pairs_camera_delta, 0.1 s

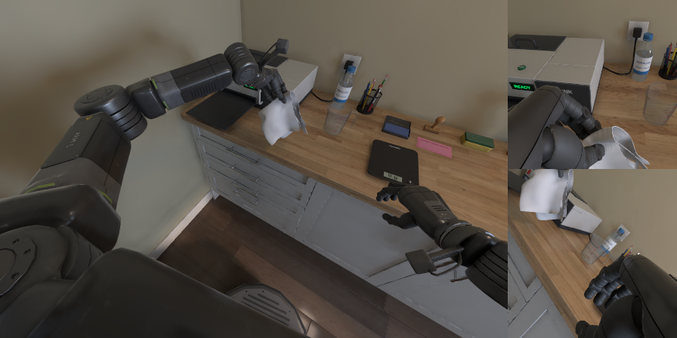R 321 93 462, -1 26 97, -4 -96 26, 28, tips 15 25 124, 21 68 125, 4 68 125, -13 69 122, -28 71 109. L 101 -241 637, 57 52 63, -8 80 -59, 0, tips 14 -36 124, 23 -51 125, 4 -51 126, -12 -47 122, -28 -49 109. Base. Head 22 50. Camera 1477, 0 -64 -77

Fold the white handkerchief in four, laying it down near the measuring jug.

R: position x=+0 y=+0 z=+0 rotation rx=+0.1 ry=+0.0 rz=+0.0 grip=+1 thumb thumb_x=+0 thumb_y=+0 thumb_z=+0 index index_x=+0 index_y=+0 index_z=+0 middle middle_x=+0 middle_y=+0 middle_z=+0 ring ring_x=+0 ring_y=+0 ring_z=+0 little little_x=+0 little_y=+1 little_z=+0 | L: position x=+24 y=-20 z=+31 rotation rx=+2.9 ry=-4.8 rz=-5.7 thumb thumb_x=+4 thumb_y=-21 thumb_z=-8 index index_x=-3 index_y=+11 index_z=-5 middle middle_x=+1 middle_y=+8 middle_z=-4 ring ring_x=+1 ring_y=+2 ring_z=-1 little little_x=+0 little_y=-1 little_z=+0 | base forward=+0 left=+0 turn_left=+0.0
